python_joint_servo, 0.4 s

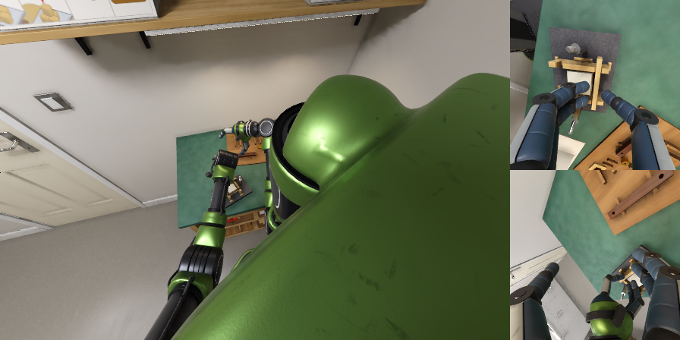R joints 48 1 123 60 -80 133, 483 -429 1062, 49 17 -85, -83 -20 -52, 107, tips 0 -62 146, 12 61 147, -12 61 147. L joints -60 35 65 -24 -72 -138, 432 -311 939, -5 2 -100, 94 -33 -6, 17, tips 0 18 146, 12 -16 147, -12 -16 146. Torso joints 690. Base. Head -54 57. Camera 74 -59 1681, 32 -43 -84, -81 -59 0
right.servo_j([0.839, 0.010, 2.154, 1.040, -1.401, 2.328])
right.gripper.move(0.107)
right.move_thumb(0.000, -0.062, 0.146)
right.move_index(0.012, 0.061, 0.147)
right.move_middle(-0.012, 0.061, 0.147)
left.servo_j([-1.047, 0.614, 1.126, -0.426, -1.254, -2.401])
left.gripper.move(0.017)
left.move_thumb(0.000, 0.018, 0.146)
left.move_index(0.012, -0.016, 0.147)
left.move_middle(-0.012, -0.016, 0.146)
torso.move(0.690)
base.move(0.000, 0.000, 0.000)
head.move(-0.936, 1.003)

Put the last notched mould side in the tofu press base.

right.servo_j([0.831, 0.070, 2.114, 0.964, -1.465, 2.243])
right.move_thumb(0.000, -0.063, 0.145)
right.move_index(0.012, 0.062, 0.147)
right.move_middle(-0.012, 0.062, 0.147)
left.servo_j([-1.041, 0.610, 1.191, -0.416, -1.308, -2.433])
left.move_thumb(0.000, 0.017, 0.145)
left.move_index(0.012, -0.016, 0.146)
left.move_middle(-0.012, -0.016, 0.147)
